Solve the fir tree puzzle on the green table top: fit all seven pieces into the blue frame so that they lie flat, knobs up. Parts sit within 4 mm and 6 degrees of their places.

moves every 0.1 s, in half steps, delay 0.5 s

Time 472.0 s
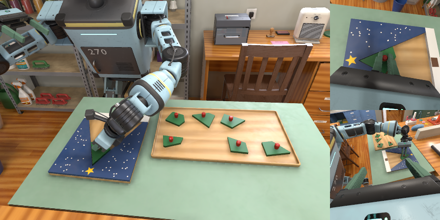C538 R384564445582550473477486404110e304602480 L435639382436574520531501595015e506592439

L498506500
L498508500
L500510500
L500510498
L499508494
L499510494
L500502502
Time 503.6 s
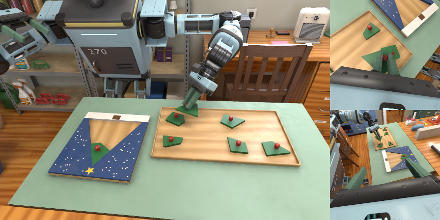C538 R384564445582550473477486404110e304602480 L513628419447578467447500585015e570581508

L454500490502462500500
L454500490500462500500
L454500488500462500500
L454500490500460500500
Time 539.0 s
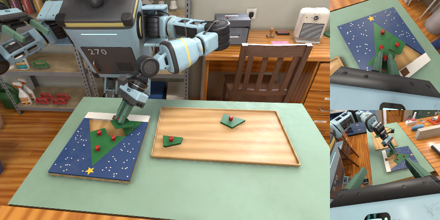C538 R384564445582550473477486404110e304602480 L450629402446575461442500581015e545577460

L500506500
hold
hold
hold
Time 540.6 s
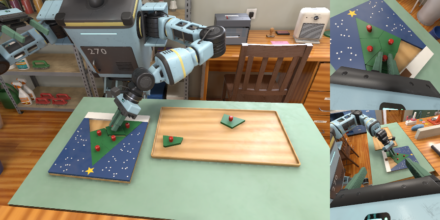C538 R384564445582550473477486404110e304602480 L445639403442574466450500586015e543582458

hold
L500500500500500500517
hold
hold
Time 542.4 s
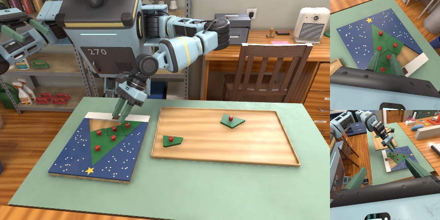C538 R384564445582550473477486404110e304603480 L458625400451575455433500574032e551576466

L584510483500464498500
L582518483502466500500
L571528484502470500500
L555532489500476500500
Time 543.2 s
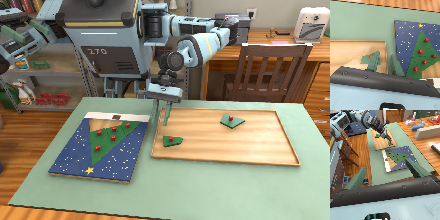C538 R384564445582550473477486404110e304602480 L494628392481576438404499529032e560580479

hold
hold
hold
hold
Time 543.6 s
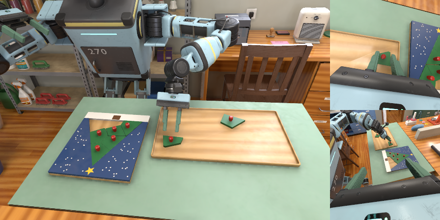C538 R384564445582550473477486404110e304602480 L500634391488576436402499518032e561580480

hold
L500514498
L499528494502500498500
L499532492
L499528492
L499522496
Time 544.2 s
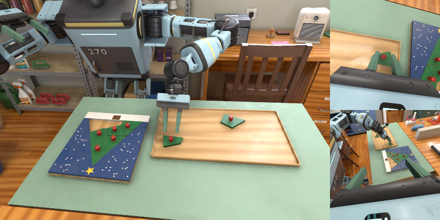C538 R384564445582550473477486404110e304602480 L500634391488576436402499518032e561581480

L499514496
L500508498
L500506500
L500502500
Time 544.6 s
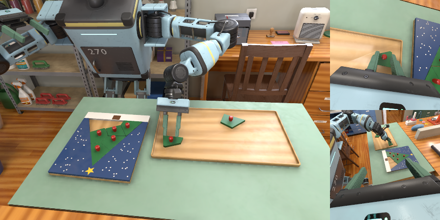C538 R384564445582550473477486404110e304602480 L500640389489577437402500518032e559582477

hold
L500498500500500500468
hold
hold
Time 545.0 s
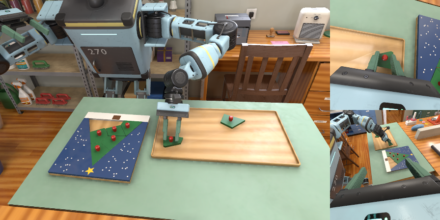C538 R384564445582550473477486404110e304602480 L500642389489577437402500518032e559583477

hold
hold
L500490500
L500476500
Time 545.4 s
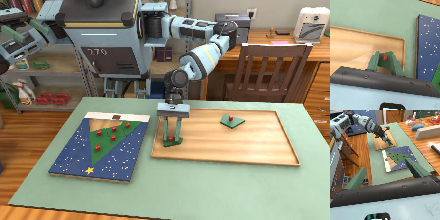C538 R384564445582550473477486404110e304602480 L500643389489577437402500518016e559583477

L500464498
L500460498
L500464500e503484504
L500476500
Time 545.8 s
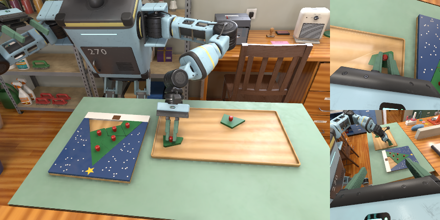C538 R384564445582550473477486404110e304602480 L500641389489577437402500518015e559583477

L500486500
hold
L500500500
hold
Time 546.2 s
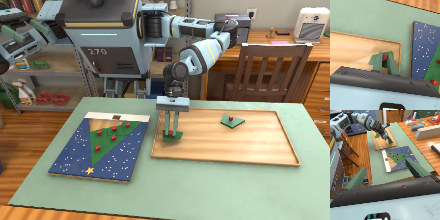C538 R384564445582550473477486404110e304602480 L500634389489577437402500518015e560580478

L496498501
L487488506
L471476512
L448478521500498500500
L429486528
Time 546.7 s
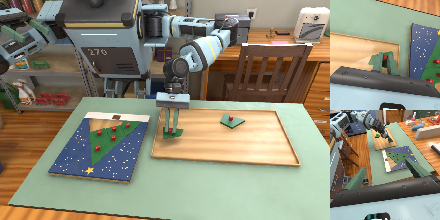C538 R384564445582550473477486404110e304602480 L500632389489577437402500518015e560580478

L416496533500498500500e472488457
L408498539500498500500
L406498539500498500500
L406500539500498500500
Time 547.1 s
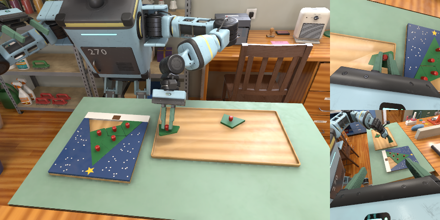C538 R384564445582550473477486404110e304602480 L491628392489577437401500517015e558579476

L406502539500498500500e437492438
L408500539500498500500e429490439
L408504539500498500500e419490440
L412510538500498500500e416498445
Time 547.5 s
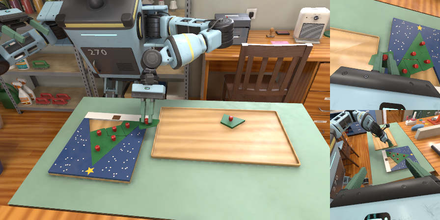C538 R384564445582550473477486404110e304603480 L474627400490577436401500516015e550577465

L427524530500498500500e427510455
L448538521e445522469
L473536512e472520484
L493530505
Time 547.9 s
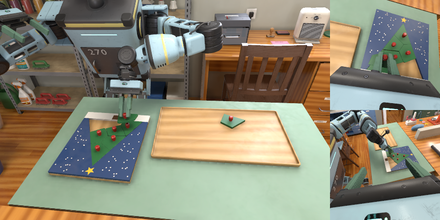C538 R384564445582550473477486404110e304602480 L454628408491577436401500514015e534575451

L500520500
L500512500
hold
hold
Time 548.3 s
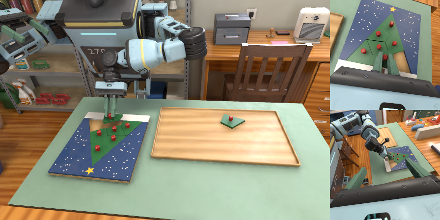C538 R384564445582550473477486404110e304602480 L442634413492577436401500513015e522578444

hold
hold
hold
hold
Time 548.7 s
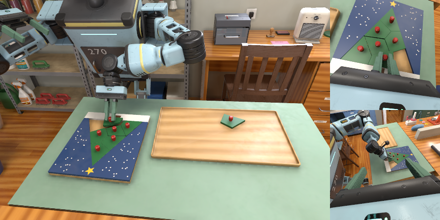C538 R384564445582550473477486404110e304602480 L442638413492577436401500513015e521580444

hold
L502502500
L502506498
L502510500
L500512500
L500512500
L502510502
L504506501
hold
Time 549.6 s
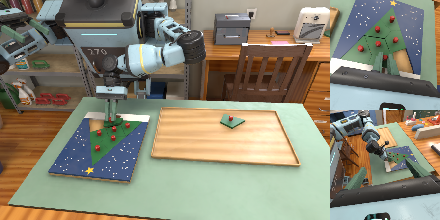C538 R384564445582550473477486404110e304602480 L442639413492577436401500513015e522581444

hold
hold
hold
L500500500500498500517
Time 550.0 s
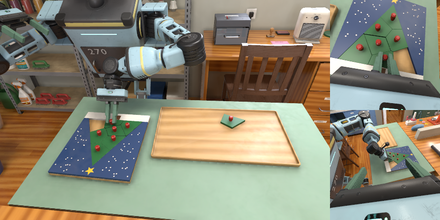C538 R384564445582550473477486404110e304602480 L442641413492577436401500513015e522582444

hold
L500500500500500500500
hold
L500496500
L500484500
L502468500
